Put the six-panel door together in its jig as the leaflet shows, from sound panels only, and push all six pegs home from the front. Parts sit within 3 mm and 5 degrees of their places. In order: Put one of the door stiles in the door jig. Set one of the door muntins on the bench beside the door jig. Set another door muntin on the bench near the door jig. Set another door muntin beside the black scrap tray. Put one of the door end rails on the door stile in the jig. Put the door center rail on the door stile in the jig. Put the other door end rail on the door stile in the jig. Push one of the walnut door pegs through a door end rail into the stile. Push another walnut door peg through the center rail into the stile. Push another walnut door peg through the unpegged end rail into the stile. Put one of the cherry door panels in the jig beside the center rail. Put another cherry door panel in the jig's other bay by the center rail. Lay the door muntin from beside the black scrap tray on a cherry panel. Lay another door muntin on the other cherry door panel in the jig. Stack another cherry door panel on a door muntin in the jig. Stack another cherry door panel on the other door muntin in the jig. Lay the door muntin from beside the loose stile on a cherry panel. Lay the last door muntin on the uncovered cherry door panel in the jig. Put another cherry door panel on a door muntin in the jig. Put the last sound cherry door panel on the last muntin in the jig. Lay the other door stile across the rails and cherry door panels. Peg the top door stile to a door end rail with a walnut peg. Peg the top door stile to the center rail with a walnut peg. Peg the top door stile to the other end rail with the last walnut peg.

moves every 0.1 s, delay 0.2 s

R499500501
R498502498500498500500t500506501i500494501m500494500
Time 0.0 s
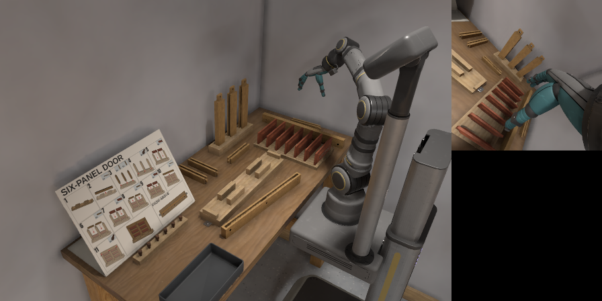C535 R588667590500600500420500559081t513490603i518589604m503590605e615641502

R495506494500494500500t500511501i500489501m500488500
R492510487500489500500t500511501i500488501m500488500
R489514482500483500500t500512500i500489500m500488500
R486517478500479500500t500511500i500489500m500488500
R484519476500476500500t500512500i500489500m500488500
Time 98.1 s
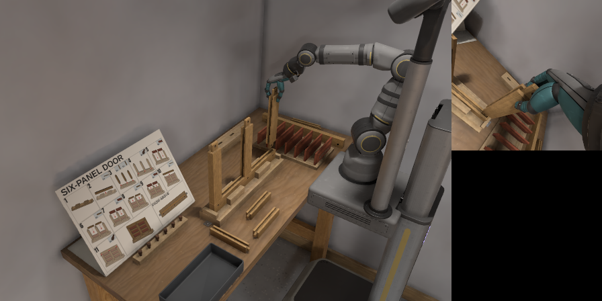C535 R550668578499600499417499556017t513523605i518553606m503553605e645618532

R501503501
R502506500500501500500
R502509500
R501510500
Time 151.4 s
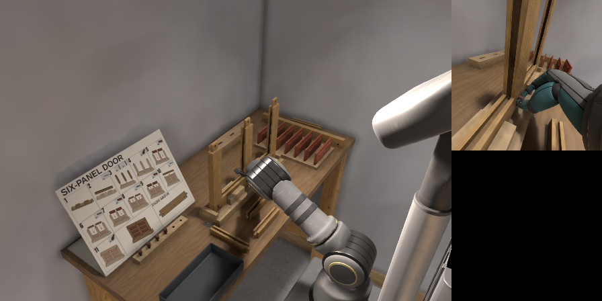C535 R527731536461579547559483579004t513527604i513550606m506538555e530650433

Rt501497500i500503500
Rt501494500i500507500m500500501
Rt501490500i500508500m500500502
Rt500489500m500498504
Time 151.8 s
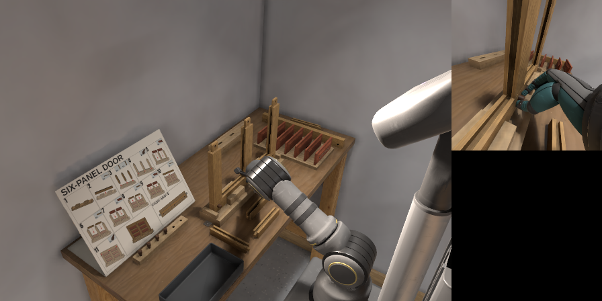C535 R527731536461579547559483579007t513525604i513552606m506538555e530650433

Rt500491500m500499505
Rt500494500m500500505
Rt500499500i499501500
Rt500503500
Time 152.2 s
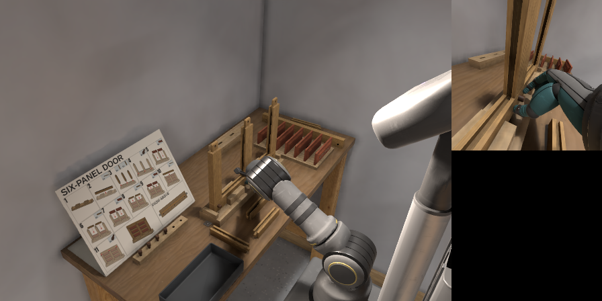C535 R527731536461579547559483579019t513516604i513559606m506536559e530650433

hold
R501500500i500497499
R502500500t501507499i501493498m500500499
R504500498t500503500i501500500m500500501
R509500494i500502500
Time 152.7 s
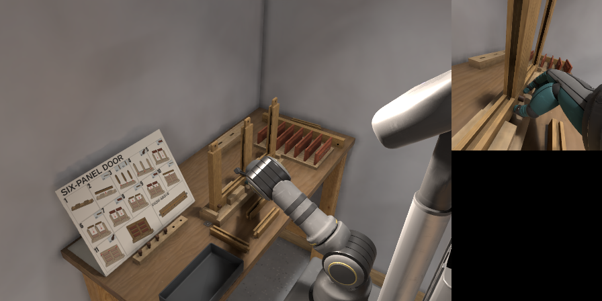C535 R527731536461579547559483579020t513516604i512560606m506537562e530650433

R513499490
R514497485500499498500
R509494481500497496500
R501488473499494492500
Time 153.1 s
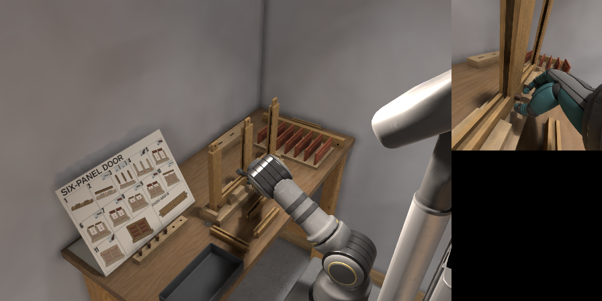C535 R529731535461579547559483579016t513519604i513559605m506537563e531648433

R492483466499492488500
R484477459499489484500
R478475454498487482500
R475474453498486481500
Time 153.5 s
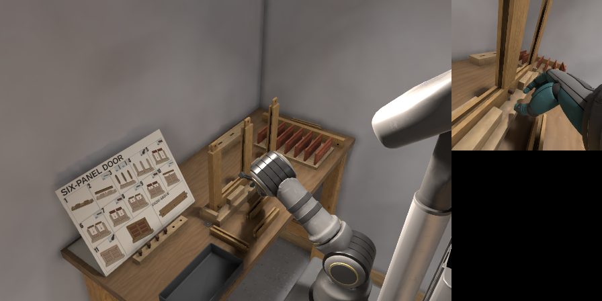C535 R531728528464582545554479582016t513519604i513559605m506537563e531643428

R473476453498486480500
R472477454498486479500
R471479455498486479500
R470481455499486479500
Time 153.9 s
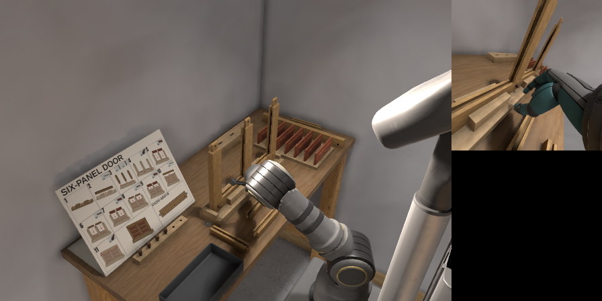C535 R524721513475589539537472589016t513519604i513559605m506537563e528638411

R470484456499486480500
R469489457499485479500
R469495458498485479500
R467503461498486479500
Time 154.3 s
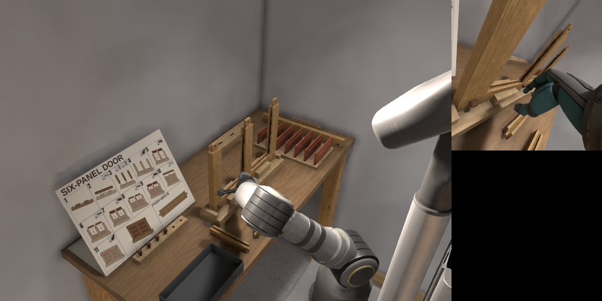C535 R515715499490593534516468593016t513519604i513559605m506537563e525640391

R464511466498486479500
R461519473498486480500e492523482
R458525481498486480500
R455527488498485480500
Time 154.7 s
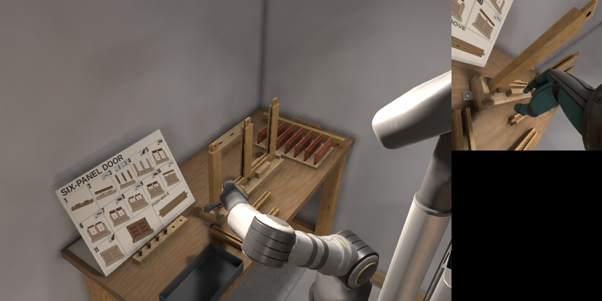C535 R505715486506595532494468595016t513519604i513559605m506537563e524646377

R452526492498485479500
R449522494498485479500
R446518495498485480500
R444514495498485480500
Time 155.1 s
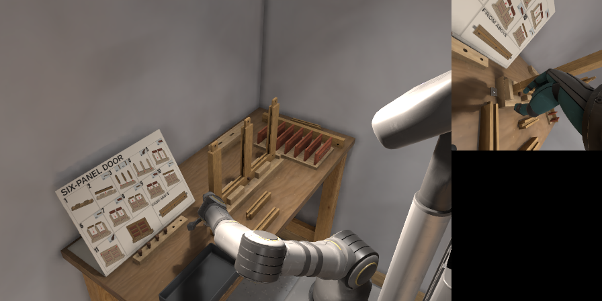C535 R492723481522592532473474593016t513519604i513559605m506537563e520654376

R441511495498486480500
R440508493498486481500
R440506492498486481500
R445504492499487484500
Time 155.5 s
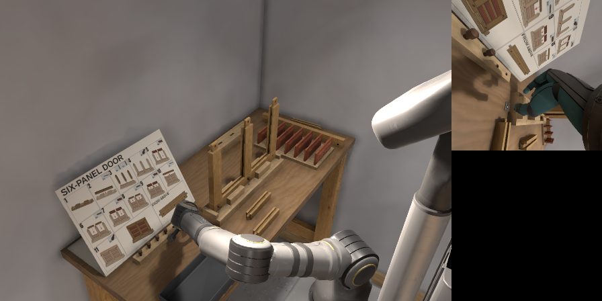C535 R475728480537586535454485587016t513519604i513559605m506537563e515662382

R453504492499489487500
R467506494499493491500
R480508496499495495500
R491507498
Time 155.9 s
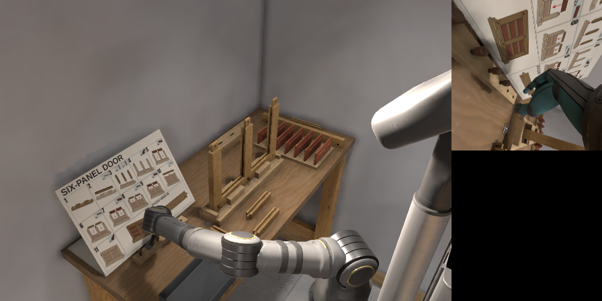C535 R458729478548579539441496580016t513519604i513559605m506537563e511669391

hold
hold
R500500501500500500500
R500500501
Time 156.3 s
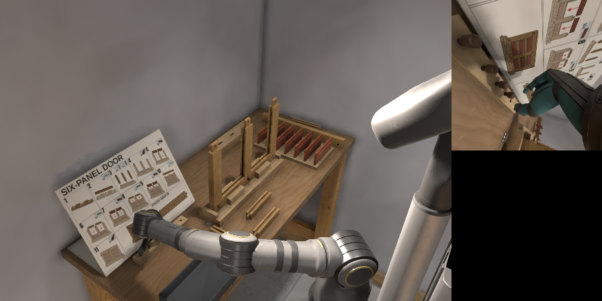C535 R453731476550577540437500578016t513519604i513559605m506537563e510673395

hold
hold
R501506501t500502500i500499500
R501511501i500500501
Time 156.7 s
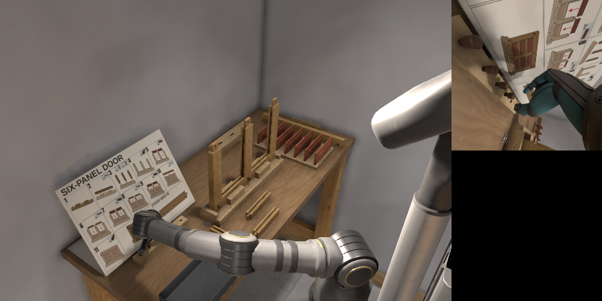C535 R453731476550577541437500578016t513519604i513559605m506537563e510673396

R501515501t500506499i500496499m500499498
R501515501t500502500i500497500m499500500
R501511501t500503499i500496499m499500500
Rt500499501i500501501
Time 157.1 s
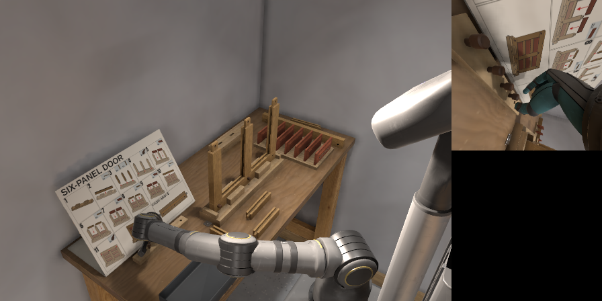C535 R453735477550577541437500578012t513523604i513557605m506537562e510675396

Rt500501500i500499500
Rt500506499i500495499m500500498
Rt500501500i500498500m501500500
Rt500498500i500501500m500500501
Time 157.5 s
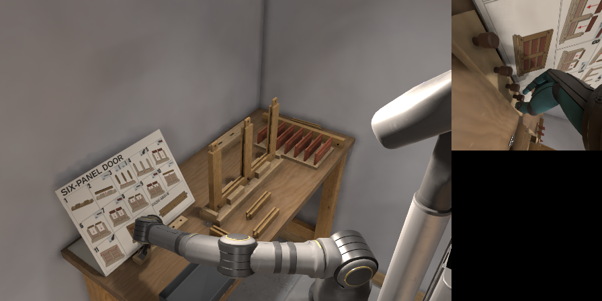C535 R453737477550577541437500578011t513523604i513556605m505537562e510676396

Rt500496501
hold
Rt500501500i500499500
Rt500505500i500497500
hold
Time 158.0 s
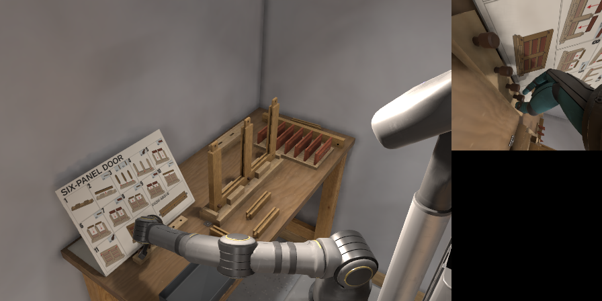C535 R453737477550577541437500578011t513523604i513556605m505537563e510676396

Rt500504500i500497500
Rt500504500i500497500
Rt500504500i500497500
Rt500504500i500497500
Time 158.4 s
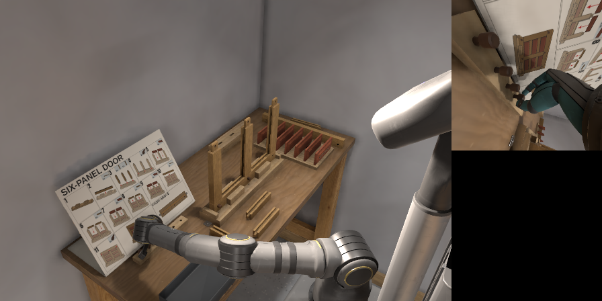C535 R453737477550577541437500578005t513527604i513553605m505537563e510676396

Rt500502499i500499499
Rt501506498i501494498m500500498
Rt501510496i501490496m500500497
Rt501511496i501489497
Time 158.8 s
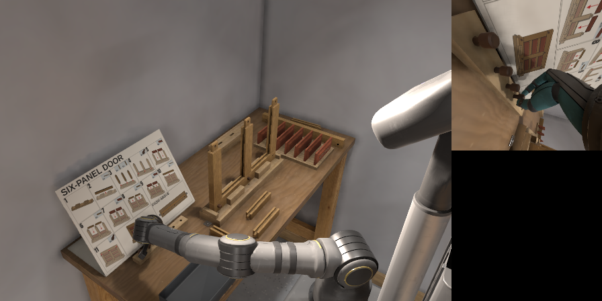C535 R453737477550577541437500578003t513529605i513552605m505537563e510676396

R500496501m500500497
R500492501
R500489501m500500497
R501487500i502490496
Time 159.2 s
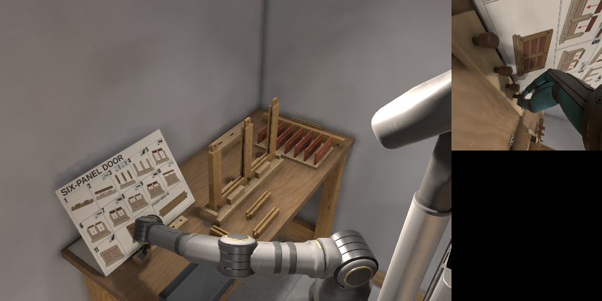C535 R453736477550577541437500578001t513530604i513551605m505537559e510676396

R501486500
R501485500m500500497
hold
R500493501
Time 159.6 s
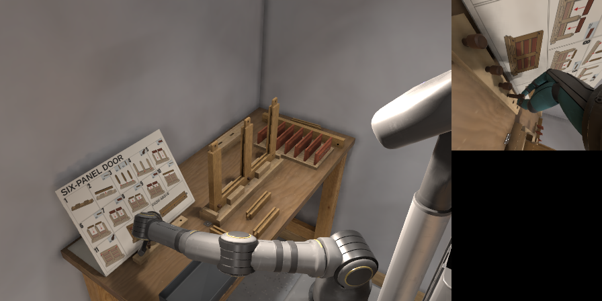C535 R453733477550577541437500578001t513530604i513551605m505537557e510674396

Rm500500498
hold
hold
R510497498500502502500
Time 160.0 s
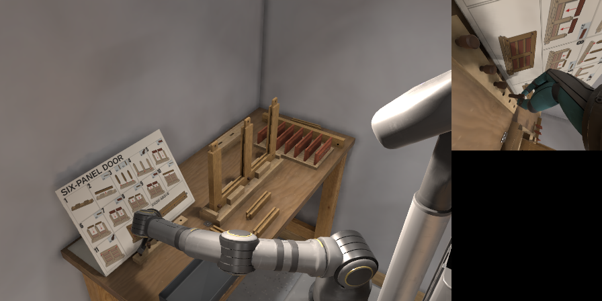C535 R453731477550577541437500578001t513530604i514551605m505537555e510673396

R522494495500503505500
R538489493500505509500
R551485493500507512500
R562482496499510515500
R569481501499511518500
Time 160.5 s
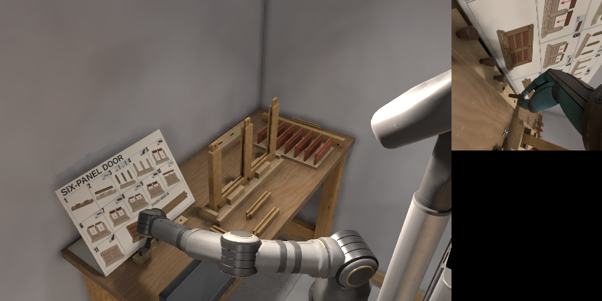C535 R458729475547579539439497579001t513530604i514551605m505537553e512668390

R573481508499512519500
R574481515499513520500
R572482523499514521500
R568483530499514521500
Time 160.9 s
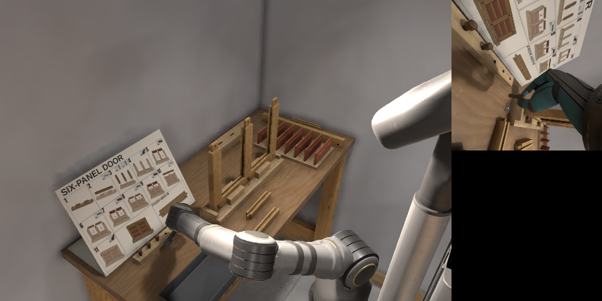C535 R477724475536586535449487585001t513530604i514551605m505537553e518655379

R564485535500514521500
R560486540500514521500
R556488544500513521500
R553490547500513522500
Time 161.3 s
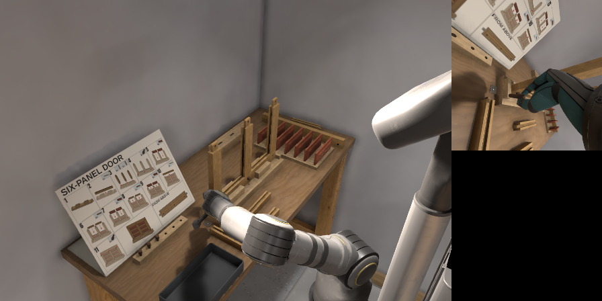C535 R498718482520593530466478591001t513530604i514551605m505537553e525644380

R550492549500513522500
R548494551500513522500
R545495553500513522500
R543496555500513522500
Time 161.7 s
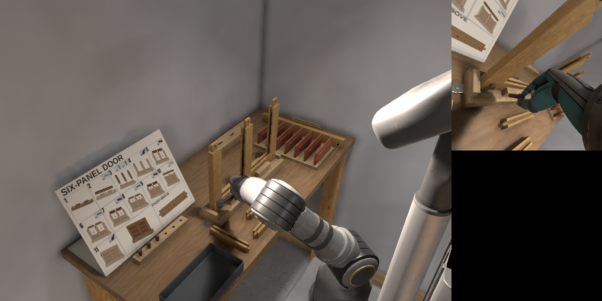C535 R514715496502596528485472595001t513530604i514551605m505537553e531634394

R541497556500513522500
R541499557500514522500
R541501557500514523500
R541504558500513523500
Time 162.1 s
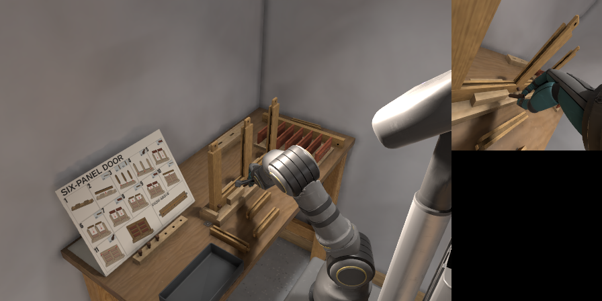C535 R527715512484594529505471596001t513530604i514551605m505537553e541628414

R541507559500513523500
R542511559500513523500
R542514559500513522500
R543518559500513522500
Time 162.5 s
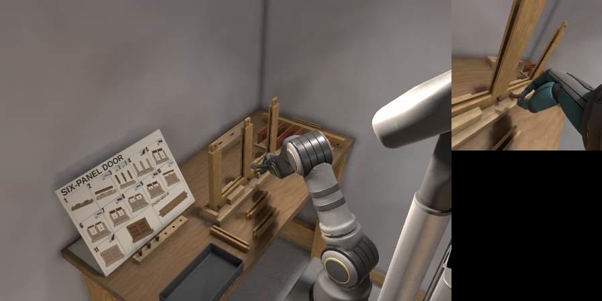C535 R539716530467588533525475594001t513530604i514551605m505537553e553630432

R544522558500513522500
R545526555500513521500
R542529550500512519500
R537530544500510517500
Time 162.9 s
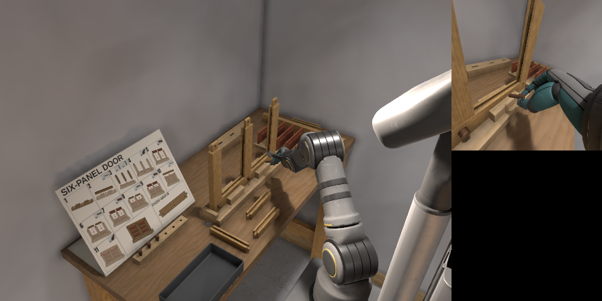C535 R551720548452579538542483589001t513530604i514551605m505537553e566638447

R525527537500508514500
R513522530500507511500
R499515524500505507500
R490510518500504505500
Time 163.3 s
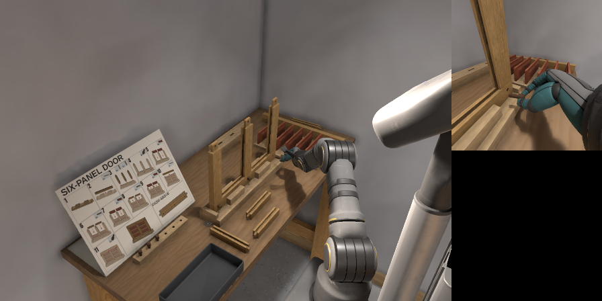C535 R562728563442569544555492583001t513530604i514551605m505537553e578653457

R489505511
hold
R497502502
hold
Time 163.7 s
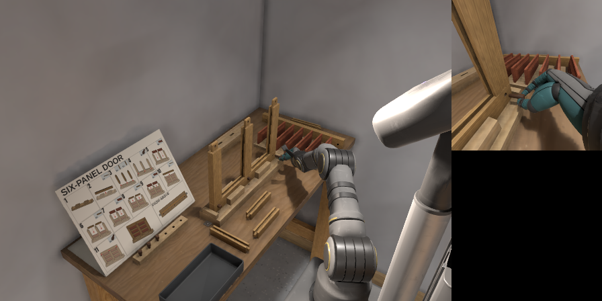C535 R561731570440564547559496581001t513530604i514551605m505537553e579661460

hold
hold
hold
hold
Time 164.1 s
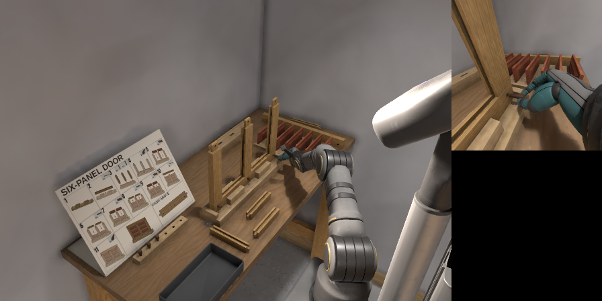C535 R561732570440564547559496580001t513530604i514551605m505537553e578662461

hold
R499499499
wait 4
R499501501
R498501502499502500500
R496501503
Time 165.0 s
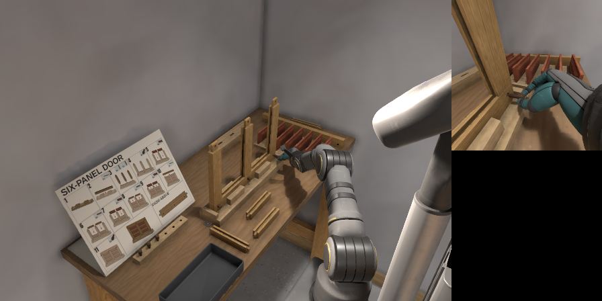C535 R561732570440564547559496580001t513530604i514551605m505537553e578662461

R495500503
R495500503500501499500
R495500503500501499500
R496500502
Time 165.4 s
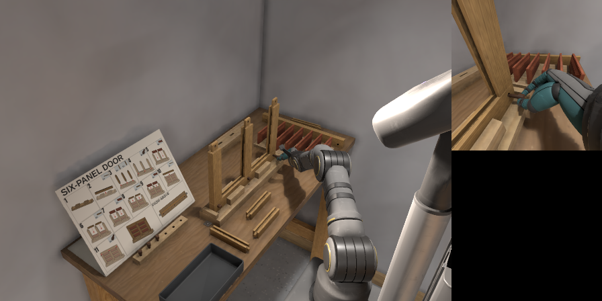C535 R560732571440565548560497580001t513530604i514551605m505537553e577662461

hold
hold
hold
R496500502
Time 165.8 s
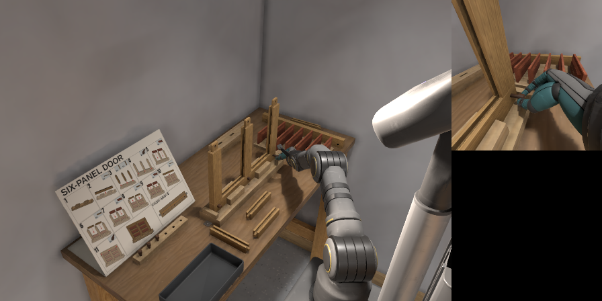C535 R559732572441565548561496579001t513530604i514551605m505537553e575663461

R492500505
R489500507500501500500
R489499507
R492499505
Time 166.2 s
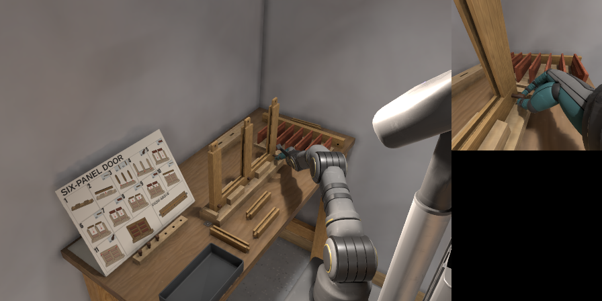C535 R558732572441565548561496579001t513530604i514551605m505537553e574664461

hold
hold
hold
R498500501
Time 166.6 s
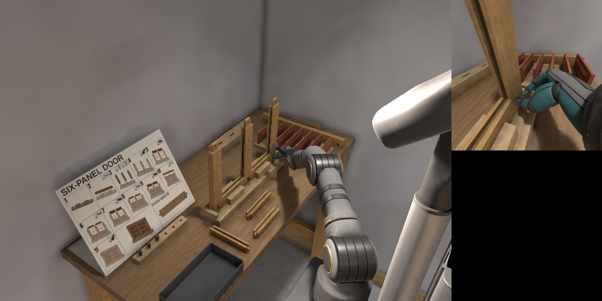C535 R555732574442565549562496579001t513530604i514550604m505537553e572666462

hold
Rt502508498i501493498
Rt501503499i500498499
Rt500499500i500501500
Rt500499500i500501500
Rt500498500i500502500
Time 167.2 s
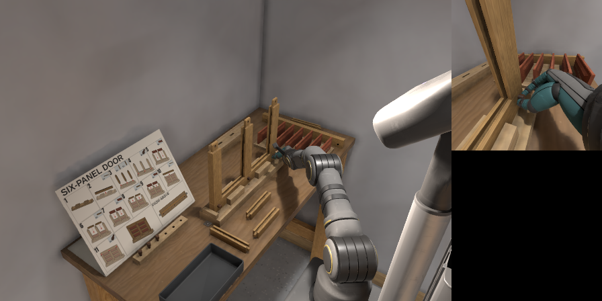C535 R555732574442565549562496578002t513529604i514550604m505537553e572666462

Rt501497500i500502500
Rt501492500i500507500m500500501
Rt501490501i499507501m500499504
Rt501489501i499508501m500500505
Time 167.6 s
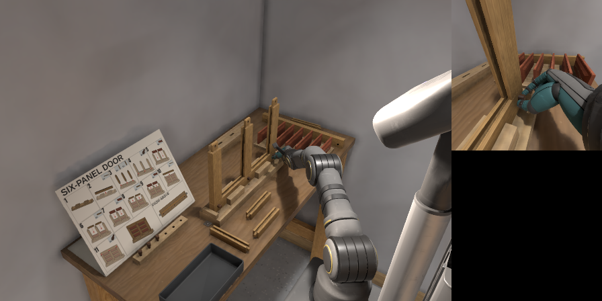C535 R555732574442565549562496578004t512528604i514552604m505537553e572666462

Rt502491501i499507501m500500505
Rt503493500i500502500m500500505
Ri500499500m500500502
R499499500t504496500m500500502
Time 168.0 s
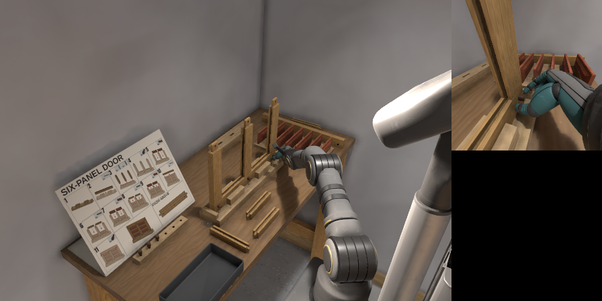C535 R555732574442565549562496579017t511519604i513561605m505537558e572666462

R500499499i500498500m500500502
R502499498t504498501
R507499494t504499501
R513498491t503501501
